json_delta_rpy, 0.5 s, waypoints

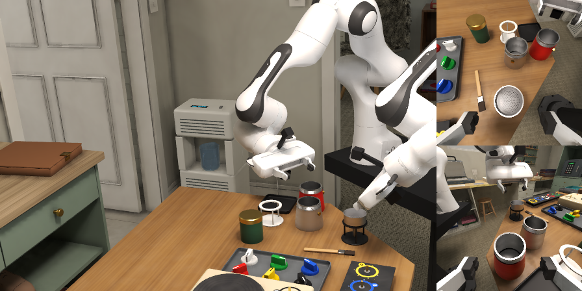R 577 -99 99, -7 97 -22, 100 7 1, 80. L 579 180 125, 33 -61 -72, -88 -47 0, 80. Camera 1516 1182 789, -44 -82 -35, -87 50 -7

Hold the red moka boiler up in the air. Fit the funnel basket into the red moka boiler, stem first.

{"right": {"position": {"x": 0.3, "y": 5.1, "z": -3.7}, "rotation": {"roll": 0.2, "pitch": 0.1, "yaw": -0.2}}, "left": {"position": {"x": 0.6, "y": -0.8, "z": -1.4}, "rotation": {"roll": 0.3, "pitch": -0.1, "yaw": -0.3}}}
